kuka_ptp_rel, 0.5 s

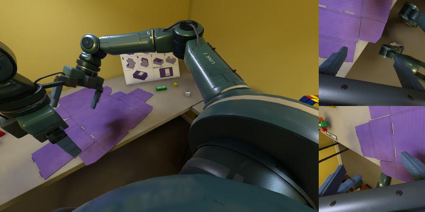R joints -68 148 69 82 145 -63 24, 505 -45 141, -10 63 -77, 16 -75 -64, 110. L joints 102 19 -82 105 105 -98 9, 373 16 132, 0 0 -100, -98 -19 0, 93. Torso joints 230. Base. Head -44 41. Camera 90 -58 386, 55 -52 -66, -69 -72 0

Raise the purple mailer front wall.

R: PTP_REL {A1 0.06, A2 0.09, A3 -0.01, A4 0.02, A5 -0.03, A6 0.04, A7 0.10}
L: PTP_REL {A1 -0.01, A2 0.15, A3 0.04, A4 0.15, A5 0.01, A6 0.03, A7 0.00}
SET_base({forward 21.7, left -75.1, turn_left 0.20})
